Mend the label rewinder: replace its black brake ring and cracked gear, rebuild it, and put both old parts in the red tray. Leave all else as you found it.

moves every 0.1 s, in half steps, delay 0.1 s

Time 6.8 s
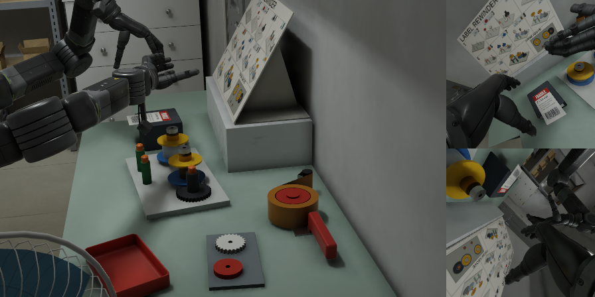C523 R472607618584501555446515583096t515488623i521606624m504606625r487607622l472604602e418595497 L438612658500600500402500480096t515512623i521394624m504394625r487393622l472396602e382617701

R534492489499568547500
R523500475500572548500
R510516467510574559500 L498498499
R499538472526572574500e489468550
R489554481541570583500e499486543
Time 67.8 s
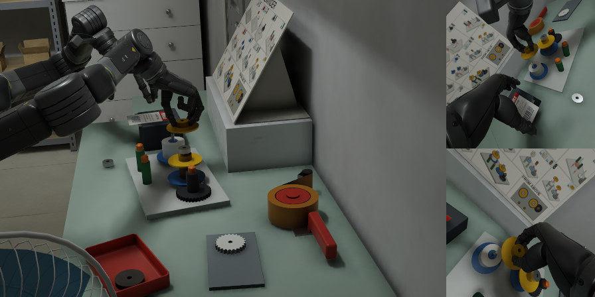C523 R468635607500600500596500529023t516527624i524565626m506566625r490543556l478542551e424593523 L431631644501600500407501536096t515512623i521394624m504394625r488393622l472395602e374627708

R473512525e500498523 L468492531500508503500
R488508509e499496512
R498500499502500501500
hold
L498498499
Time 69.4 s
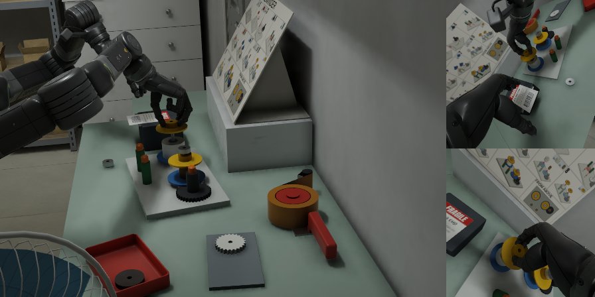C523 R462638614500600500596500529023t516527624i524565626m506566625r490543556l478542551e424592527 L425629652499600500409500541096t515512623i521394624m504394625r488393622l472395602e366628712

R497506498
hold
R500500497
hold
hold
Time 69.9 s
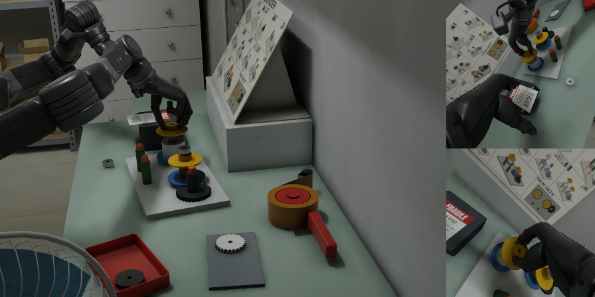C523 R462640614500600500596500529023t516527624i523565626m506566625r490543556l478542551e425593527 L425629652499600500409500541096t515512623i521394624m504394625r488393622l472395602e366628712

hold
R498510499
R497522498
R497528498t500515496
R498526496
R500518497
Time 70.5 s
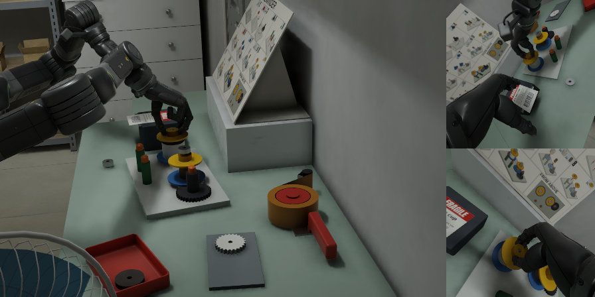C523 R462644614500600500596500529023t515527624i523565626m506566625r490543556l478542551e425595527 L425629652499600500409500541096t515512623i521394624m504394625r488393622l472395602e366628712

R498508496t501511497i499494498m500495498
R497500498500502500500t500504499i500498499m500498499
Rt500499500i500501500m500501500
R498494499t500499500i500501500m500501500
R500492497t500498500i500502500m500502500
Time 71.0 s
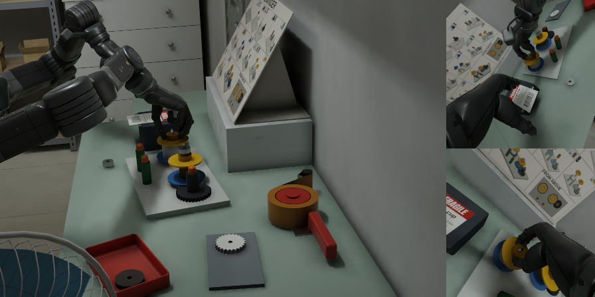C523 R462646614500600500596500528026t515525625i524566626m506567625r490543556l478542551e426596527 L425629652499600500409500541096t515512623i521394624m504394625r488393622l472395602e366628712

R500484497t500498500i500502500m500502500
R497474498t500495500i500507500m500505500r500499501l500499501
R497464498t500494500i500508500m500506500r500499502l500500503
R494460498500496500500t500499500i500503500m500501500r500498506l500499503e492480504
R473464499500484500500t501500500i500500499m500501500r500499504l501498506
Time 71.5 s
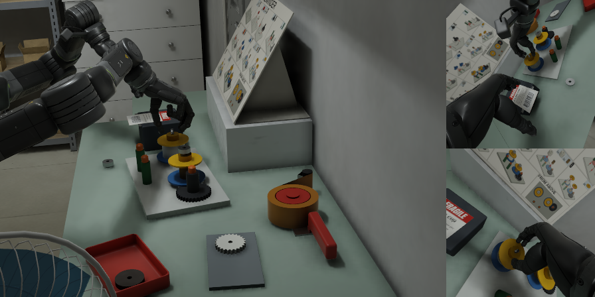C523 R462641613500600500596500528038t515520625i524574626m506573625r490542557l478541553e425594527 L425629652499600500409500541096t515512623i521394624m504394625r488393622l472395602e366628712

R446472501500472500500t500501500r500497504
R426488503500464500500r500498503l500500503
R418502504500460500500r500499503l500500502
R416520503500458500500e499506472
R419530503500460500500r500500502e502510478
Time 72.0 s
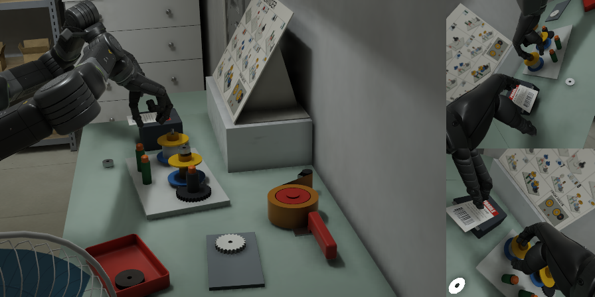C523 R447638615500600500585500553037t515521624i524572625m506573625r490539564l478539558e424592522 L425629652499600500409500541096t515512623i521394624m504394625r488393622l472395602e366627712

R419536503500460500500r500501502l501500501
R421540504502460501500
R422542502502460501500
R425540502500462500500
R433534501500466500500
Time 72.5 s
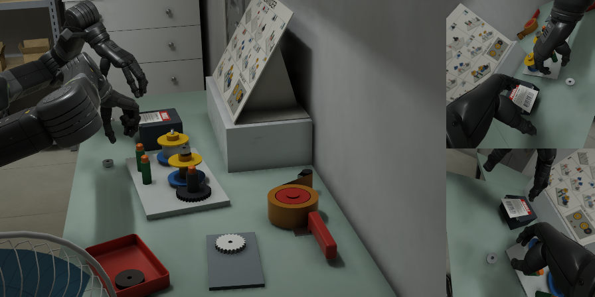C523 R427648616500600500561500579037t515521624i524572625m506573625r490540566l479539560e425597518 L425629652499600500409500541096t515512623i521394624m504394625r488393622l472395602e366628712

R448526502502474501500
R470514499500484503500
R488504499
hold
hold
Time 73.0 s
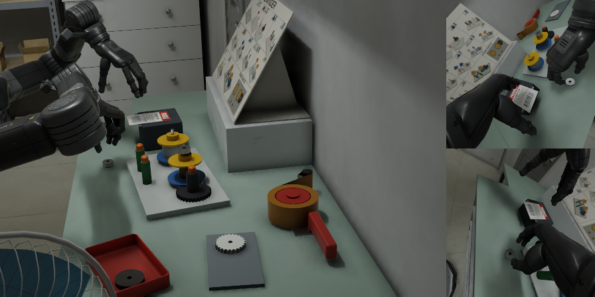C523 R418653616500600500548500588037t515521624i524572625m506573625r490540566l479539560e427601517 L425629652499600500409500541096t515512623i521394624m504394625r488393622l472395602e366628712

hold
R498522499e501502506
R498546499e506518505
R497556498
R500548497t500503500i500498500m501498500
R497532498t500505500i500496500m501495500
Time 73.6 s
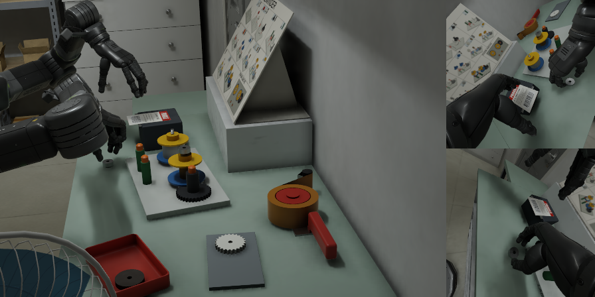C523 R418660616499600500548500588037t515521624i524572625m506573625r490540566l479539560e428604518 L425629652499600500409500541096t515512623i521394624m504394625r488393622l472395602e366628712

R498516499t500505500
Rt500505500i500496500m500495500
R500500497t500505500i500496500m500495500
Rt500505500m500495500
Rt500499500i500496500m499500500
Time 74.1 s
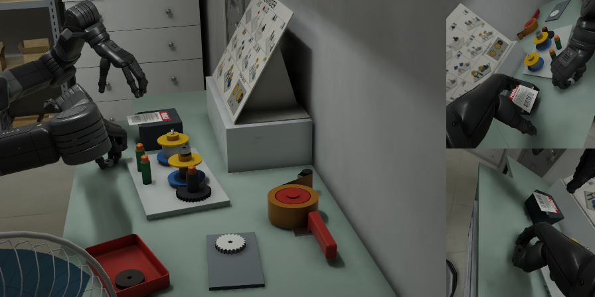C523 R418665616499600500548500588024t515527625i524567625m507567625r490540566l479539560e429607519 L425629652499600500409500541096t515512623i521394624m504394625r488393622l472395602e366628712

Rt500503499i500499500m500498499
Rt501509497i499498499m500496498r500500498l500500498
Rt501514496i499496499m500494498r500500497
Rt501510497i499497499m500495498l501500497
Rt500509498i500496499r500500497
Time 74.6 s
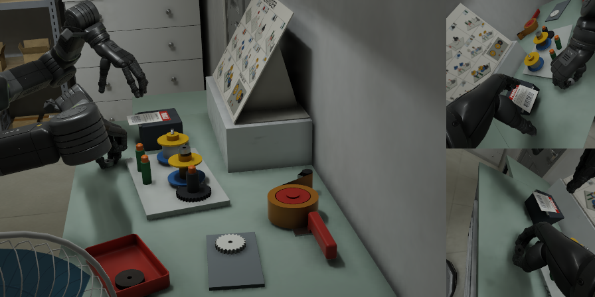C523 R418665616500600500548500588021t515529624i524566625m507566625r490540564l479539558e429607519 L425629652499600500409499541096t515512623i521394624m504394625r488393622l472395602e366628712

R498490499r500500497l501500497
R498480499i499495499
R510464497501494498500r499500497l500500498
R529450495501482498500t501510498r499500497l500500498
R548440494500472500500l500500498
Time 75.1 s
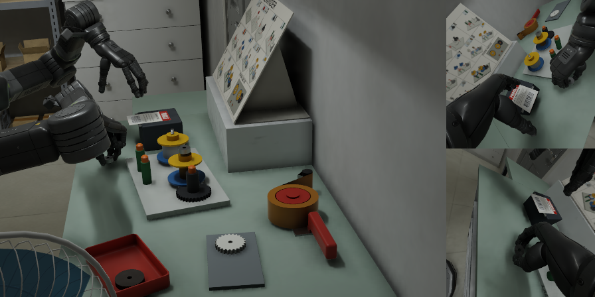C523 R419662616500600500547500588021t515529624i523566625m507565625r491540560l479539555e428606518 L425629652499600500409500541096t515512623i521394624m504394625r488393622l472395602e366628712

R559432493500466500500t501511497m499494498r500501498l500501498
R553436494500468500500t501512496i500494498
R542448495500472500500t501513496m499493498l500501499
R534460496500476500500r500501499l500501499
R535464494500478500500r500501499e502504504
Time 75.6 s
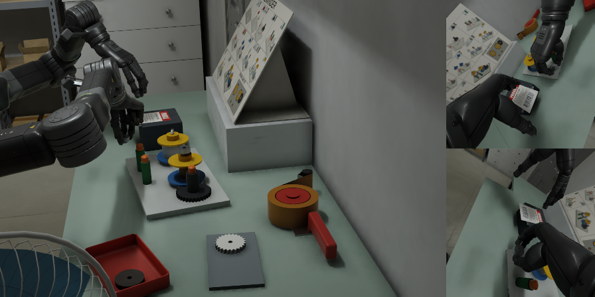C523 R432647615500600500523500597021t515530624i524566625m506565625r490541557l479541552e427605513 L425629652499600500409500541096t515512623i521394624m504394625r488393622l472395602e366628712

R535468494501478498500t501508498i499496499m500496498l500501499e502504504
R534472496501480498500r500501499
R539474495500478500500r499502499
R555470495500474500500
R572472493500470500500
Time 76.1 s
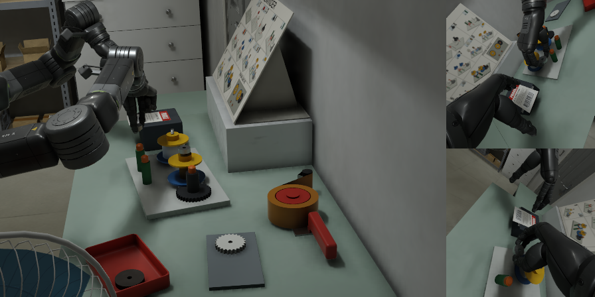C523 R441640615500600500504500600021t515529624i524566625m506565625r490542556l478542551e428607516 L425629652499600500409500541096t515512623i521394624m504394625r488393622l472395602e366628712

R586480491500468500500t500510498i499495499m500495499
R580494492500468500500t500511497
R562510493501470498500t501513496i499493498m500494498
R538512494501476498500
R517506495m500493497
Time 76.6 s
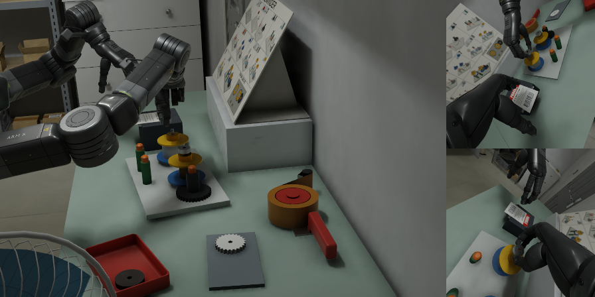C523 R460637614499600500477500597021t515530624i523566625m506565625r490543556l478542551e431612528 L425629652499600500409499541096t515512623i521394624m504394625r488393622l472395602e366627712

R502498497t501511498i499494499m500494498
Rt501509498i499495499m500495499
hold
hold
R500500497t500509498
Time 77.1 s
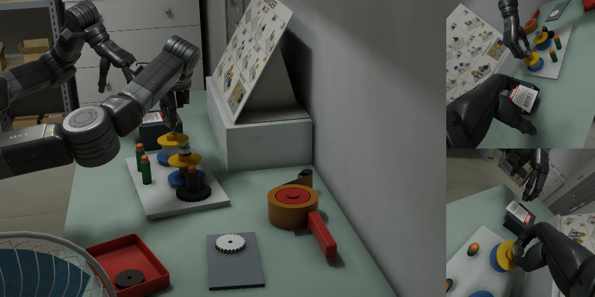C523 R462638613500600500472500596021t515529624i523566625m506565625r490543556l478542551e431613530 L425629652499600500409500541096t515512623i521394624m504394625r488393622l472395602e366627712

R500504497
R498506496
R497508498e500498497
R497508498
R498506499
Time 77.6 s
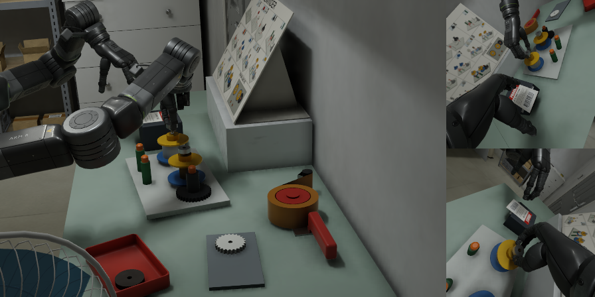C523 R462640613500600500472500596021t515529624i523566625m506565626r490543556l478542551e431613529 L425629652499600500409499541096t515512623i521394624m504394625r488393622l472395602e366628712

R500506497
R500506497500504500500
R498504496500528500500
R500502497498554499500
R500500497500568500500t501511497m500495498
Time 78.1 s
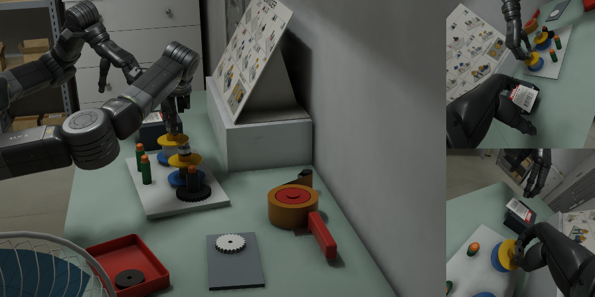C523 R462641613500600500479500598021t514529624i523565625m506564625r490543556l478542551e431613527 L425629652499600500409500541096t515512623i521394624m504394625r488393622l472395602e366627712

R500500497500566500500t502512497i500494499m500494498e491472463
R500502497501544498500t502514496i499494498m500494497
hold
R498500499500504500500
hold
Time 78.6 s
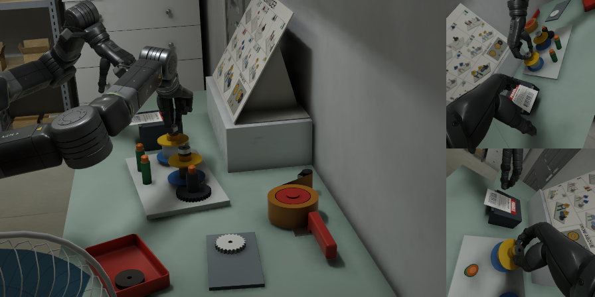C523 R462641613501600500521500598020t514529624i523565625m506564625r490543556l478542551e429608519 L424629652499600500409500541096t515512623i521394624m504394625r488393622l472395602e366628712

hold
R500500500t501507498i500497499m500497499
R499498504t500501500i500500501m500500501
R499498507t500499500i500501500m500501500
R500498510t500499500i500502500m500502500
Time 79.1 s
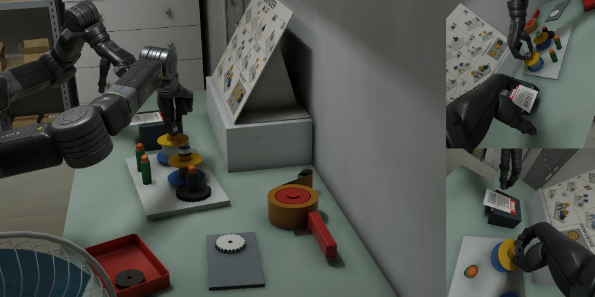C523 R462641614500600500522500598022t514527624i524565625m506564625r490543556l478542551e429608519 L425629652499600500409500541096t515512623i521394624m504394625r488393622l472395602e366628712

R500498510t500500499i500503500m500503500
R497498510t500500499i500504500m500504500
R485498519t500497499i500507500m500507500r500499504l501498502
R477498530t501497499m500507500l500499502
R481498541r500498507l501498506
